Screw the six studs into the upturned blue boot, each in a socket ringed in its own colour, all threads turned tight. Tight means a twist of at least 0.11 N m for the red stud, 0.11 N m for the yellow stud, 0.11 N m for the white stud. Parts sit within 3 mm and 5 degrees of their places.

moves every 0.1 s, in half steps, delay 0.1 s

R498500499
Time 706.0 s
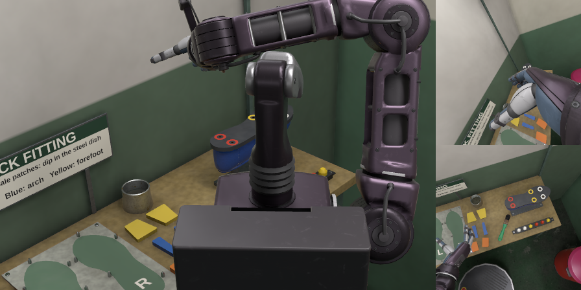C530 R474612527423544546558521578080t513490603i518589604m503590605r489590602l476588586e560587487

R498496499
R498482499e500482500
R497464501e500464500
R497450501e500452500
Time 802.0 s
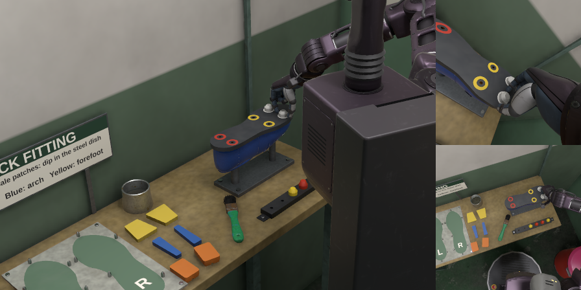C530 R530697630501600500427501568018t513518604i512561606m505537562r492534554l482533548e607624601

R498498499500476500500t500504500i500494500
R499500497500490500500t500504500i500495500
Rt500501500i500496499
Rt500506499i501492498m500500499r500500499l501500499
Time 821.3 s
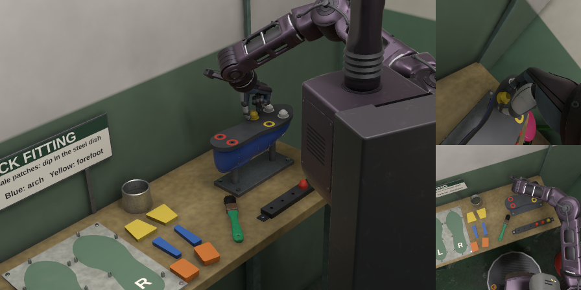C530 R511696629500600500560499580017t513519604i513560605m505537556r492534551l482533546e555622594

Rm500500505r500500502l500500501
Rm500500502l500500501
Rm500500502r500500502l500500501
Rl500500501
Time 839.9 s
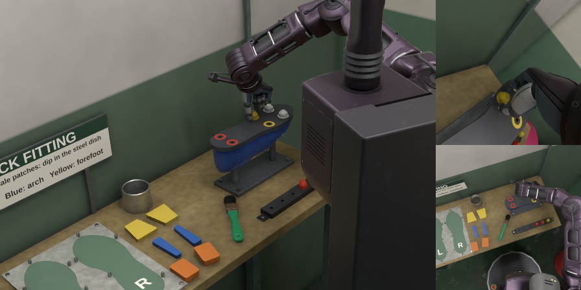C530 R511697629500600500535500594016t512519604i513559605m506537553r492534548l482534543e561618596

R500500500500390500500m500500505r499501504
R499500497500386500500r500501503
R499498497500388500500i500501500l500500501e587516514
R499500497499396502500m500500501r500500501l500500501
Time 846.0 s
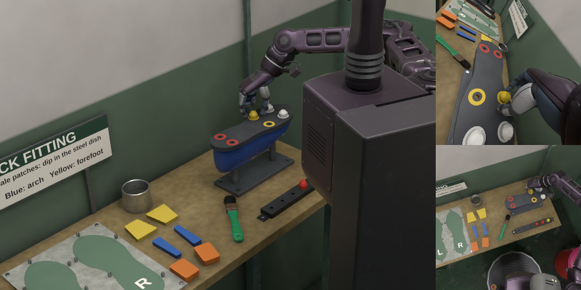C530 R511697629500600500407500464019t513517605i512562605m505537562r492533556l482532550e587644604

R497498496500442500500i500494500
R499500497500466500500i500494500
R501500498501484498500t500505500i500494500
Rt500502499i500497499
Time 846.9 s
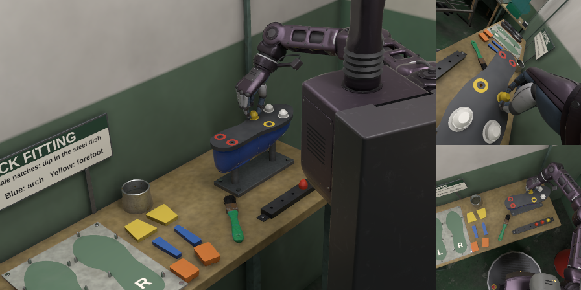C530 R511697629500600500421500438009t513524604i513554605m505537560r492533553l482532548e577646603

R501498498502550501500t502520493i503479492r500500498l500500498
R502498496500570500500m500500497r500500498l500500498
R501498498500584500500t504520493r500500498l500500498e563462504
R498500499500586500500
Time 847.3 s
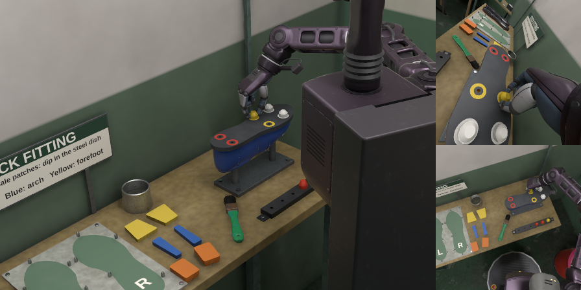C530 R511697629500600500406500465008t512525604i513554605m506537557r492533551l483533546e587643604

R498500499502582501500m500500498r499501498l500501499
R499500497502578501500e504422493
R502498496500572500500e493432492
R502498496498572499500t501520493m500501499r500501499l500501499e491466496
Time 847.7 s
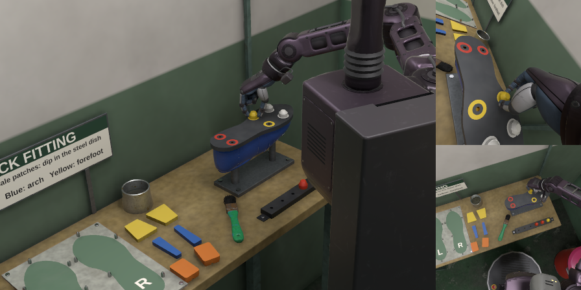C530 R511697629501600501402500521008t514525604i513554605m506537554r492534549l482533544e593631604

R500500496500578500500
R499498497502586501500
R501498498502590501500
R500498500500588500500
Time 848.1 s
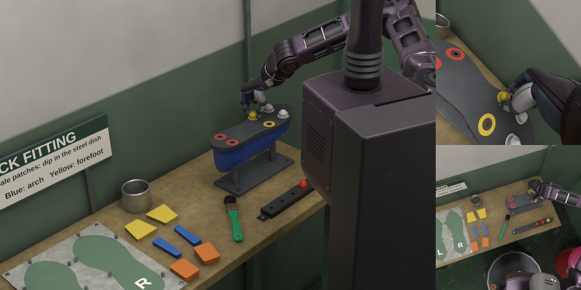C530 R511697629501600500425500567008t512525604i513554605m506538553r492535548l482534543e590626603

R500498500500570500500
R501498498502548501500
R503498499502536501500t508521493r500501499l500501499e470496497
R504498497500536500500e470486494
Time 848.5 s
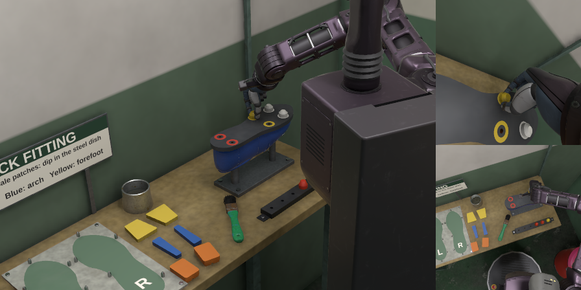C530 R511697629500600500465500593008t508525604i514553605m506538553r492535548l482534543e583627603

R504498497498538499500t510521493
R504498497498536499500
R504498497501528498500t511521492e471496495
R504498497501520498500
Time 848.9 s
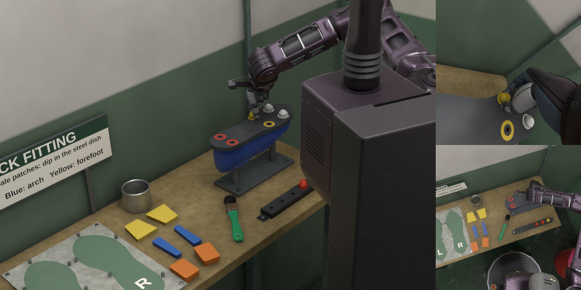C530 R511697629500600500488500599008t508525604i514553605m506538553r492536547l482535542e577626602

R504498497500514500500e485488495
R504498497498514499500t513521492
R501498498500498500500e502504501
Rt515521492
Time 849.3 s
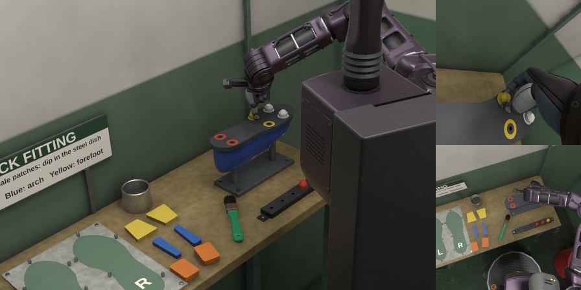C530 R511697629500600501499499600007t507525604i515553605m506538553r492536547l482535542e574625601

hold
hold
Rt515522491i501482492
Rt512516495i501486495
R502498496500498500500t504505499i501496499
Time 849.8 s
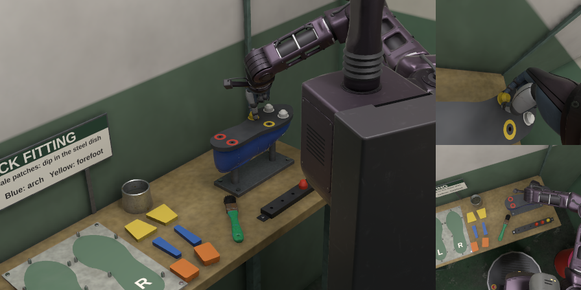C530 R511697629500600501495499600008t508525604i514552605m506538553r492536547l482535542e575625602

R502498496500494500500t500499500i501502500
Rt500497500i500503500
Rt501494500i500505500
Rt503494500i499507500m500499504r500498502l500499501
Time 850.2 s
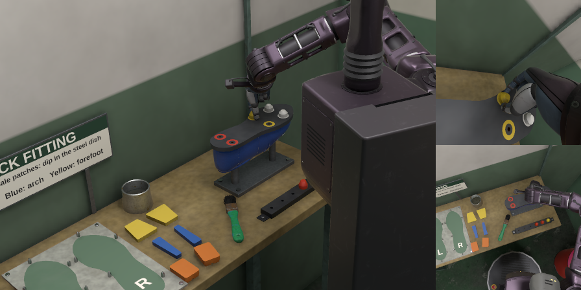C530 R511697629500600501492499600011t507523604i515555605m506538553r492536547l482535542e576625602

Rt504496500i499504500m500498506r500498505l500498504
Ri498502500m500499506r500499504l501497504
R500490496500496500500t502500500m500500505r500500503l501499505
R500474496500490500500t501501501r500500502
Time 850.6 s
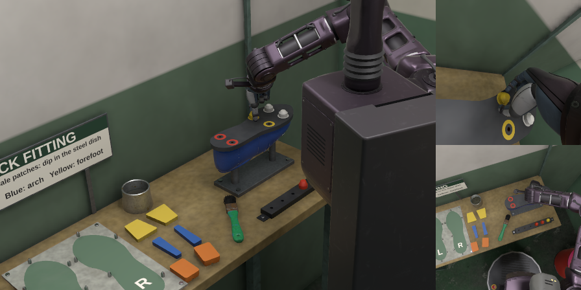C530 R511697629500600501493499600018t511517604i513560605m506536559r492534551l482533546e576625602

R504454491500482500500m500500502
R513438482500476500500r500500502l500500502
R533446460500468500500t501500500
R556468436500462500500r500500502e583464494
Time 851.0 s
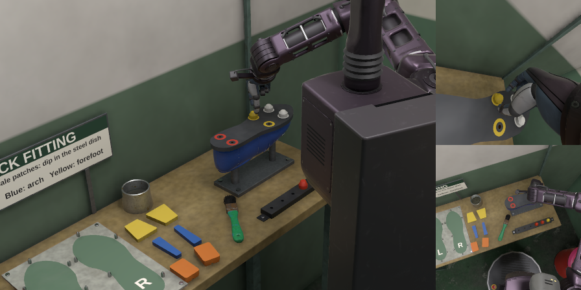C530 R513687627499600501479499598018t512518605i513561605m506536562r492534554l482533549e585619602

R571490419498458499500
R575500412499458497500
R570514417499458497500
R569534420498458499500e581520489
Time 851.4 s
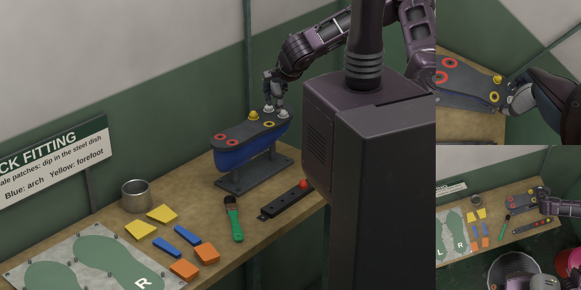C530 R525685614500600501456499590018t513518605i513561605m506536562r492534555l482533550e599616600

R558560433498458499500
R544582448498458499500
R528594465498460499500
R515594478498464499500e530582502
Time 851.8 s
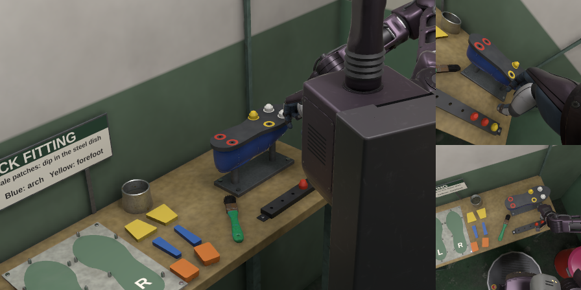C530 R537695601500600501432499573018t513518605i513561605m506536562r492534555l482533550e613623599

R509586487498468499500e527574500
R506570492500474500500e520566496
R505552494500480500500
R503536495500486500500
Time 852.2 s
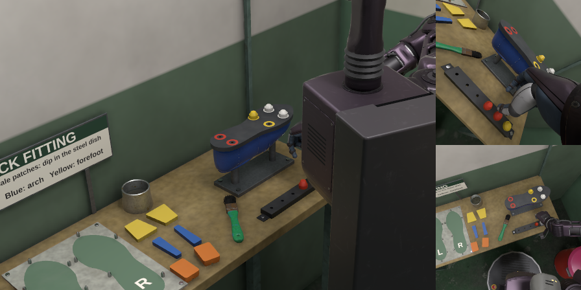C530 R540713598500600500417500556018t513518605i513561605m506536562r492534555l482533550e618638599

R500520496
hold
R499500497500500500500
hold
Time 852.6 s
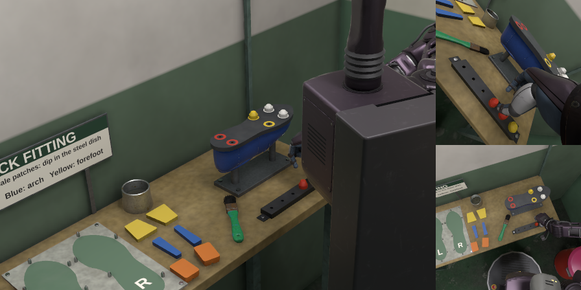C530 R540718597500600500413500550018t513518605i513561605m506536562r492534555l482533550e618641599

hold
R498514499
R498530499
R498546499
R498550499
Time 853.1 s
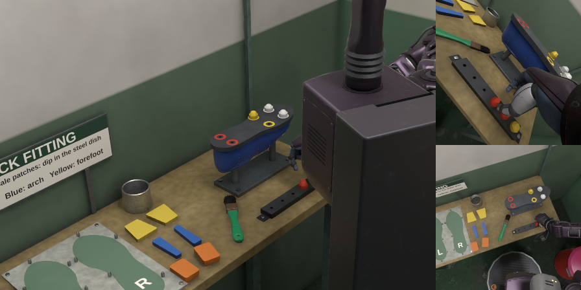C530 R540722597500600500413500550018t513518605i513561605m506536562r492534555l482533550e618645599

R498544499
R498530499t500506500i500495500
R498516499t500512500i501489500
R500508500t500511500i501488500
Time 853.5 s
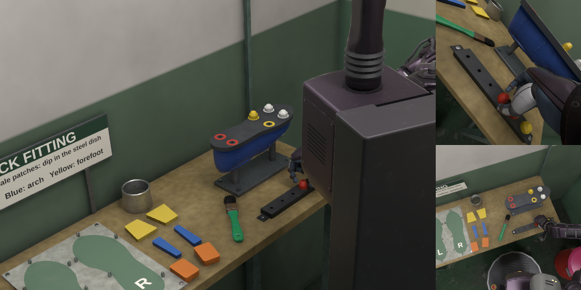C530 R540729597500600500413500550016t513519605i513560605m506536562r492534555l482533550e617650599

Rt500504499i500496499
Rt501509497i501492497m500500498r500500498l500500498
Rt501514494i502486494m500500497
Rt501514495r500500497l501500498
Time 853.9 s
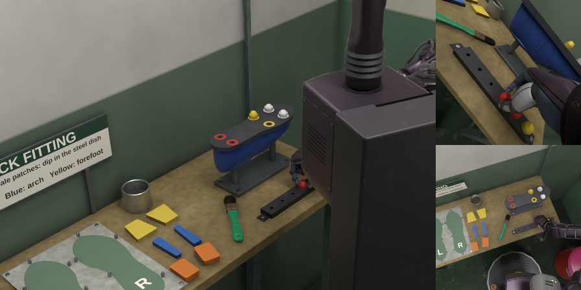C530 R540730597500600500413500550008t513525605i513555605m506536561r492534554l482533549e617651599

Rt501515495i502485495m500500497l501501498
R499492497500496500500i502486496r500500498
R499478497500492500500m500500497r500500498l500500498
R496460498500486500500
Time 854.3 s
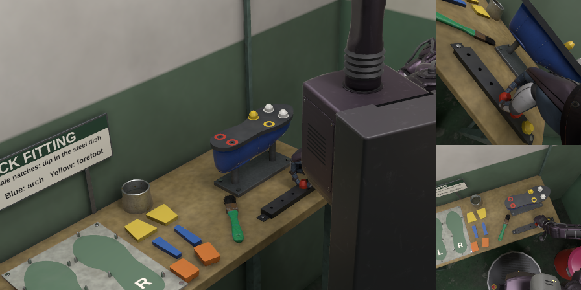C530 R540729597500600500412500548008t512525604i513554605m506537557r492534551l483534546e617650599

R496442500501482498500m500500497r500500498l500500498
R491422500501474498500e511436501
R488404501500468500500
R484392501500462500500t502515496m500501499r500501498l500501498e513420491
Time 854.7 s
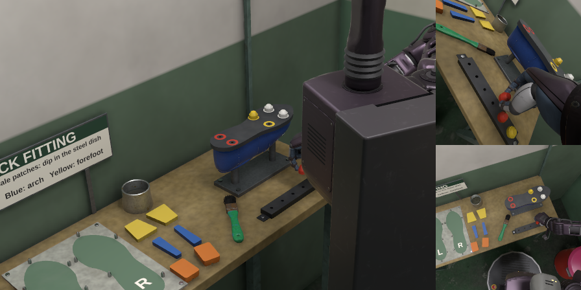C530 R539714598500600500405500533008t512525604i513554605m506537554r492534549l482533545e619637599

R482386500500460500500e511420487
R469390500500458500500e495430491
R448398506500458500500e469436500
R424418509498458499500m500500499r499501499l500501500
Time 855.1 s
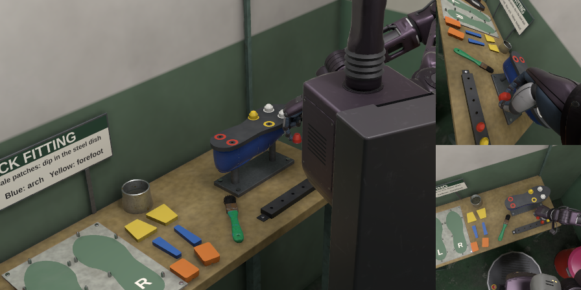C530 R533692599500600501400500505008t513525604i513554605m506537553r492535547l482534543e617622598

R403446512498458499500
R390474515498458499500
R383490516500458500500
R387498516500462500500
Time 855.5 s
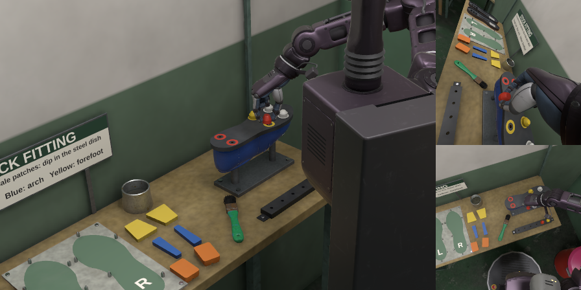C530 R513685602501600500403501476008t513525604i513554605m506537552r491535547l482535543e598624603

R395500513502464501500e391542509
R412502510501470503500e402534500
R428502509501476503500
R448506506502482501500
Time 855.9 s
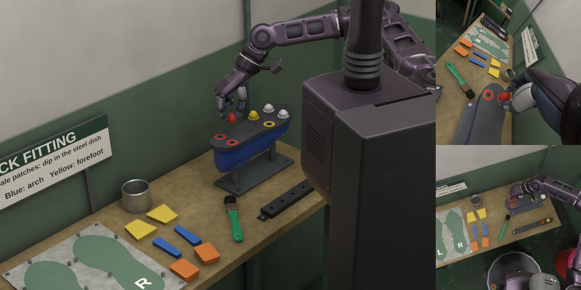C530 R496685604500600500410500457008t513525604i513554605m506537552r491535547l482535543e581630604

R467512504502486501500
R482510500500492500500
R494506499
R499500497502500501500
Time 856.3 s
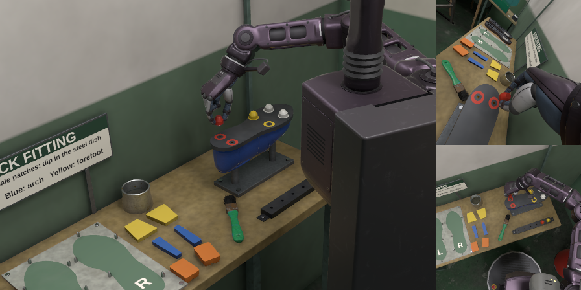C530 R489687605500600500414500450008t513525604i513554605m506537552r491535547l482535543e571635602

hold
hold
R500506500500484500500
R500514500500468500500
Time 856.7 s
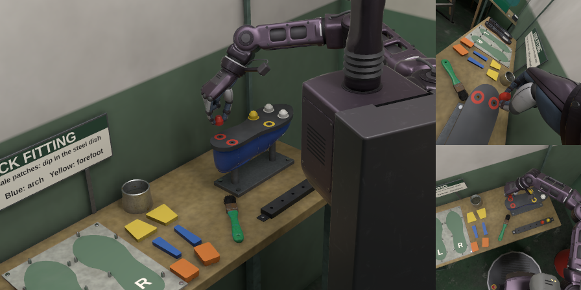C530 R490687606500600500415500447008t513525604i513554605m506537552r491535547l482535543e571636602

R499522497500460500500
R499524497501460498500
R500522496501464498500
R500520496500470500500
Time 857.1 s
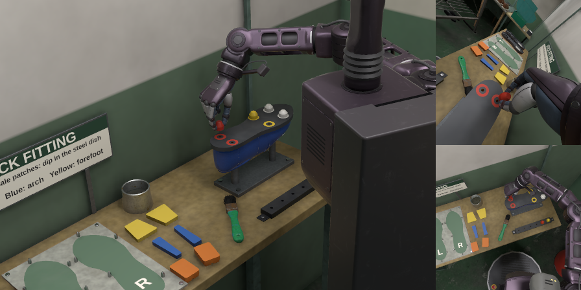C530 R490691606500600500430500428008t513525604i513554605m506537552r491535547l482535543e566641601

R499516497500482500500
R501512498
R499506497
R499504497
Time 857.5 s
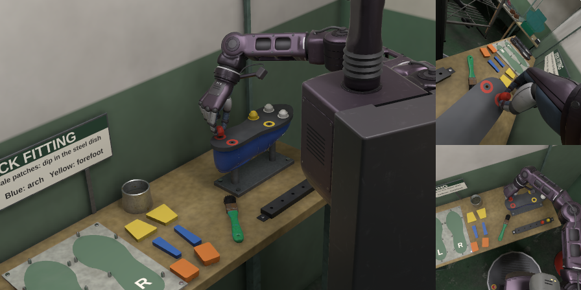C530 R490695606500600500439500421008t513525604i513554605m506537552r491535547l482535543e562644599

R499504497
R500506500e496496500
R501506498
R499506497
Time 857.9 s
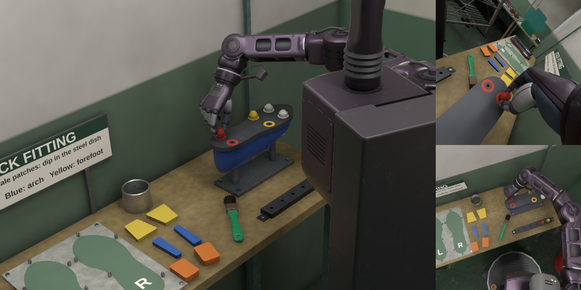C530 R490696606500600500439500421008t513525604i513554605m506537552r491535547l482535543e561644599

Rt500515495r500501500
hold
hold
R497502496500514500500t501514496
R498502499500530500500
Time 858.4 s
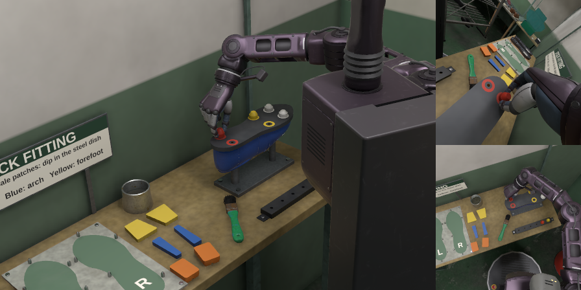C530 R490696606500600500438500422008t512525604i513554605m506537552r491536547l482535543e561644599

R498502499500554500500t500513496i502487496
R498504499501576498500i502488496e560468519
R498502499500588500500
R498502499502590501500
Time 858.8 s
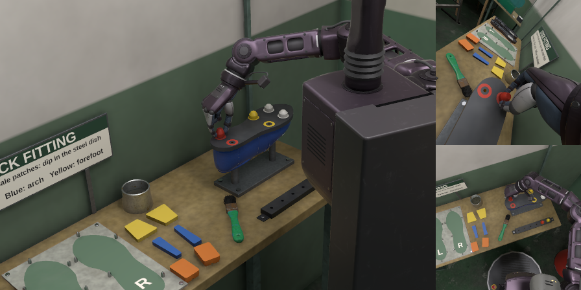C530 R490696606501600500412501452008t512524604i513554605m506537552r491536547l482535543e570641602

R498502499502586501500e508408493
R498502499499578502500t502512497
R498502499499566502500e451386460
R498502499500556500500e445410457
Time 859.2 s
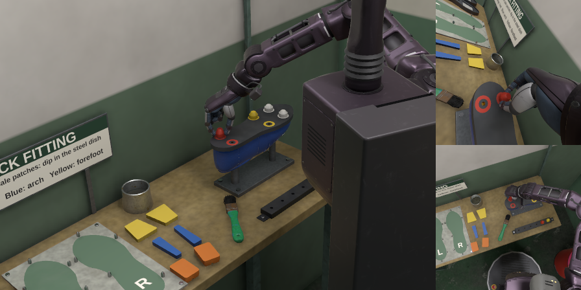C530 R490696606500600500400500507008t512524604i513553605m506537552r491536547l482535543e572624601

R501504498499552497500e468456475
R500504496498564499500e503520508
R499504497500584500500e515568528
R500502500502604501500e498576521
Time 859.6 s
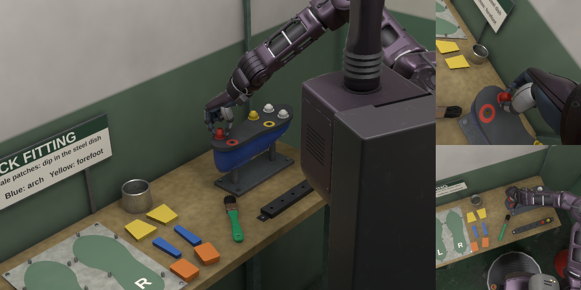C530 R490696605501600500411501546008t511525604i513554605m506537552r491536547l482535543e566614596

R500502500502612501500
R498502499502614501500e431518477
R498502499502616501500
R501502498501610498500e415510460
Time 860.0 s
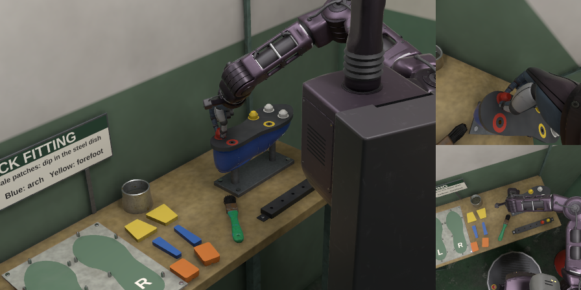C530 R490696606500600500467500594009t512524604i513554605m506537552r491536547l482535543e561624597

R501502498499604497500t502512497i501490497e411488445
R499502497501584498500t501505499i501496499e422476441
R500500496501558498500t500499500i500501500e443480452
R502502496500522500500t500497500i500502500
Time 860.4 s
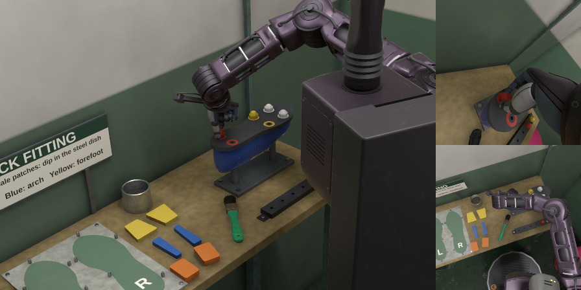C530 R490696606500600501530499595009t511524604i513554605m506537552r491536547l482535543e545622588

R501502498498490499500t501495500i500504500
R501502498498456499500t501494500i500505500m500499503r500500501l500500501e534510530
R502500496498426499500t501496500m500499505r500498505l500498504e569522554
R501500498500404500500m499500506r500499504l500499503e586522560
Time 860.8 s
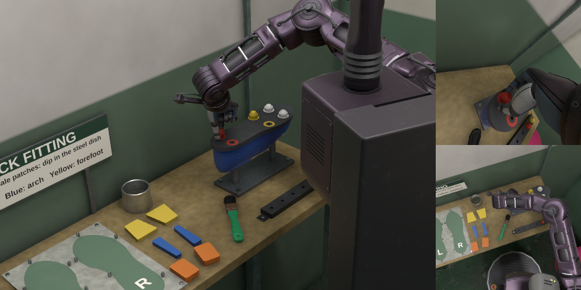C530 R489697606501600500517500599017t512518604i513559605m506537554r491536548l482535544e544621587

R503498499502392501500m499500505r500497504l501498504
R501498498500388500500m500500505r500498503l501499503
R500500496500386500500m500499503
R499500497497388501500m500500502r500500502e581520531
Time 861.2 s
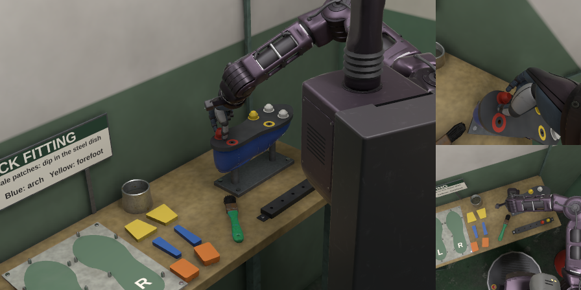C530 R490696606501600500446500584018t512517604i513561605m505536561r492533553l482533548e561623597

R501500498497394501500l500500501
R500500500497406501500l500500501
R498498499500418500500r500501501
R496498498502426501500
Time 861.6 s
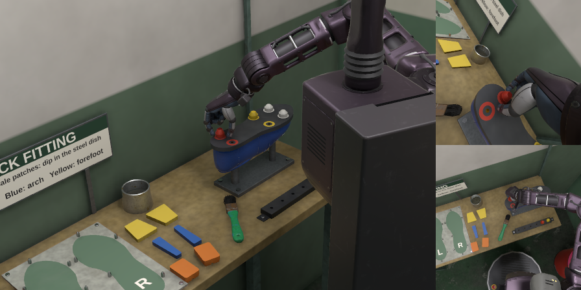C530 R490697606501600500403501523018t512517604i513561605m505536562r492533555l482533550e574626602

R496498498502426501500
R500500500499420502500
R501500498499414502500
R499500497500410500500
